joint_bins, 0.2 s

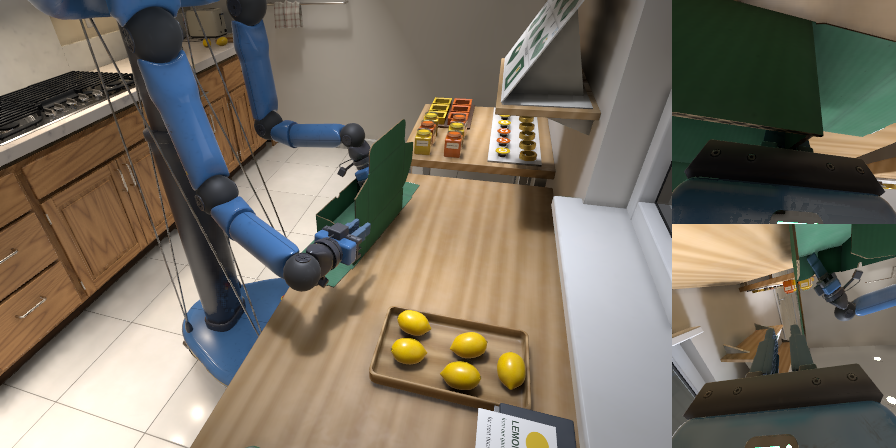R joints 30 13 74 82 -103 -93, 518 -224 145, 29 95 -12, -95 30 3, 20. L joints -13 -4 103 0 -72 0, 501 117 20, 45 -10 -89, 22 97 0, 7. Torso joints 707. Base. Camera 742 -1033 728, -28 78 -56, 95 29 -6

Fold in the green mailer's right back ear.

135 117 144 116 145 184 22 128 128 128 128 128 128 0 128 128 128 128
